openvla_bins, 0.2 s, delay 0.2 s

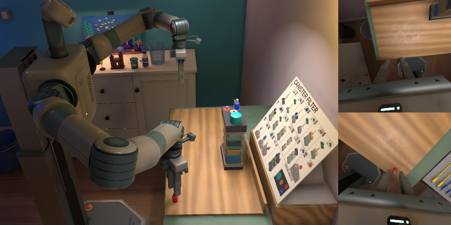R 19 280 1162, 5 85 52, 47 44 -76, 33. L 59 -159 1541, 6 85 52, 1 52 -85, 37. Base. Camera 1720, -5 -85 -52

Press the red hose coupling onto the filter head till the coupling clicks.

128 137 134 128 128 128 66 128 128 128 128 128 128 74 128 128 128
